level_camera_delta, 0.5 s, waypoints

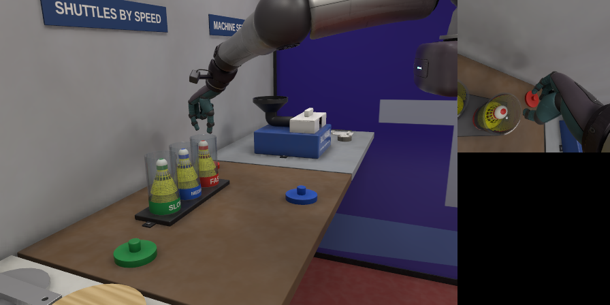R -86 203 1089, 3 99 10, -73 -5 69, 26, tips 17 17 124, 15 73 125, 6 43 74, -10 40 66, -22 39 59. Base. Camera 1172, -1 25 97, 100 4 0

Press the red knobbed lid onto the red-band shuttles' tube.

R498605643470559539497t498503500i500500500m500500500r500500500l500500500 B500500500
